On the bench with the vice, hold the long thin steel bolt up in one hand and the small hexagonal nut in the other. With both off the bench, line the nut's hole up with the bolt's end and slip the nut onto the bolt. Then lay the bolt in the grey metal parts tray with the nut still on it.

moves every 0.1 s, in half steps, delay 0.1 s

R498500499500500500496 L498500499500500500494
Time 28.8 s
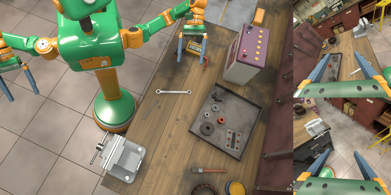C568 R388677322523574437405501468080e345667382 L545674361490549414411534530080e526684430

R505500498501500498500 L502504496502498501500
R512502497502498495496 L509512491501494503493
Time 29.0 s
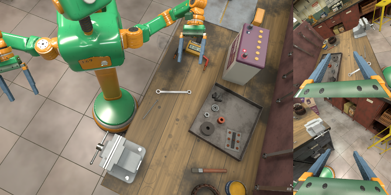C568 R388677322523574437405502468076e345667382 L545674361490549414411534530074e526684430

R529504493506496487500 L517526481504488506500
R545502492508494477496 L526538472507480508494
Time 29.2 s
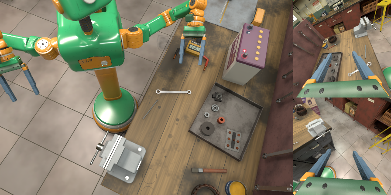C568 R390677321525574438406504467072e345667381 L546676360492550414410533527068e526684430

R560502488511492472500 L536552464508472510500
R570502486513490466496 L543562458509466513493
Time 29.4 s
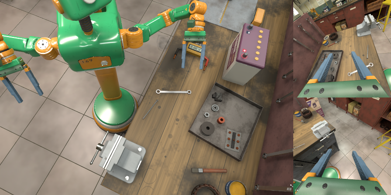C568 R395677320533573441407514465068e345667379 L550680357497552415407529521062e526685431

R577502484514490465500 L546566457511464514500
R579502485513490462496 L546568457511464514494
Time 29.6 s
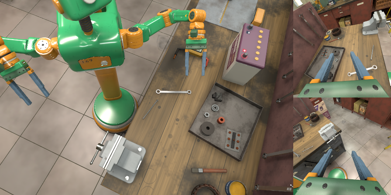C568 R403678319544572446411527463064e344667375 L554687352504555417403523510055e525685431

R579500485513490462500 L547568455511464514500e514492489
R578498487513490462496 L546568457511464514494
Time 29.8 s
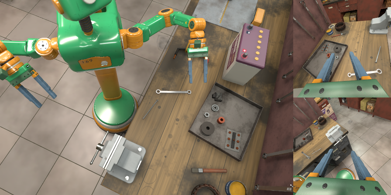C568 R411678317555567451417540462060e344667370 L559694347511559420401517499049e526684431

R578498487512490464500 L546568457511464514500
R576498486512490464496 L544568456511464514494
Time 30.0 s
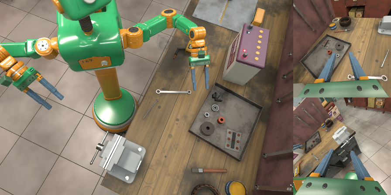C568 R420678316565562456424552461056e345668366 L564701343518563425402512487043e528682428

R576498486513488462500 L544568456511462514500
R576498486513488462500 L543568458511462514500
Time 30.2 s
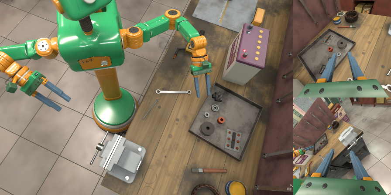C568 R428678314574555462433563461052e346670361 L569708338523568430403508475037e532680425

R574496487513490462500 L540568461509466513500
R574494487513492462500 L536568464508470510500
